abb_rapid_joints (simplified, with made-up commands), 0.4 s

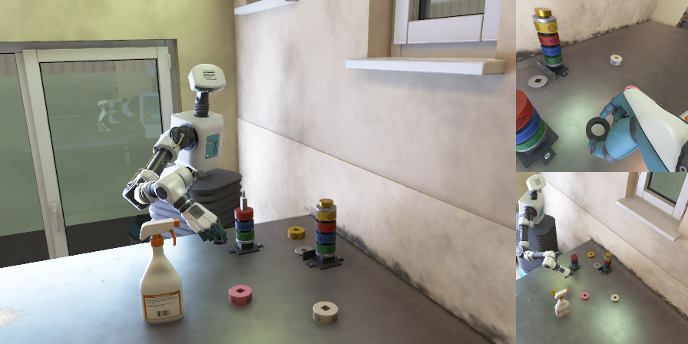R joints 38 60 85 74 -73 19, 570 -506 99, 11 45 -89, 97 -24 0, 27, tips 15 17 124, 15 72 125, 6 45 63, -10 42 57, -22 41 51. Torso joints 200. Base. Camera 1416 -1449 665, -57 78 -27, 81 58 -3
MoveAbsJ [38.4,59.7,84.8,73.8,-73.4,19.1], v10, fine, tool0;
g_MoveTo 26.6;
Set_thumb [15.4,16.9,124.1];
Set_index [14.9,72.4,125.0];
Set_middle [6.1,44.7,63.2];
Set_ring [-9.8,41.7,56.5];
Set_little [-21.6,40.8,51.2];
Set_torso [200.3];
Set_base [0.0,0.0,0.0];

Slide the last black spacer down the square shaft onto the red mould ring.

MoveAbsJ [47.0,58.8,94.5,71.0,-84.8,30.6], v300, fine, tool0;
g_MoveTo 11.7;
Set_thumb [15.1,25.4,123.0];
Set_index [15.8,64.3,123.7];
Set_middle [6.1,44.9,63.1];
Set_ring [-10.8,42.7,55.5];
Set_little [-21.6,41.8,51.2];
Set_base [0.1,-0.1,0.0];
